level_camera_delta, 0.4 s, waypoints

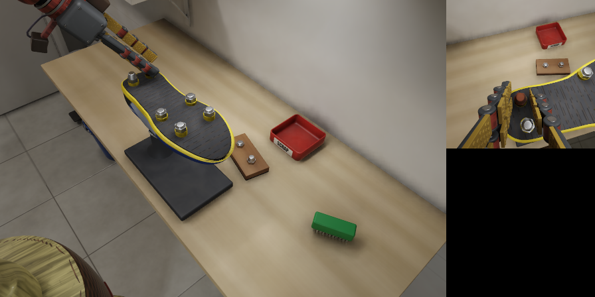R -152 385 560, 53 81 26, 44 -1 -90, 27. Camera 632, 0 75 66, 100 1 0

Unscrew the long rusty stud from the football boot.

R500501504500565500486
